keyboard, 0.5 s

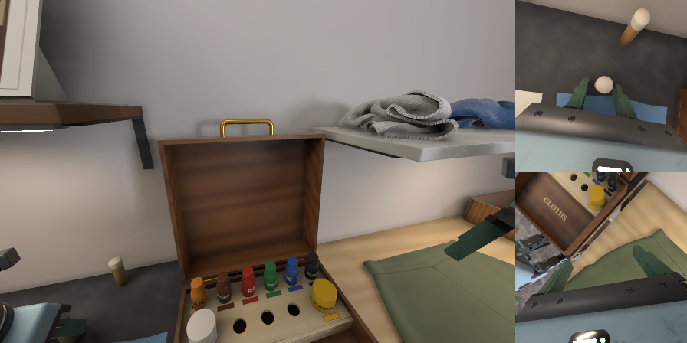R 302 216 159, -43 89 15, 34 1 94, 110. L -336 353 180, -9 87 49, 98 -1 19, 44. Base. Head -9 20. Camera 395, 0 34 94, 100 0 0

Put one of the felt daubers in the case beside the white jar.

L> r1 x8
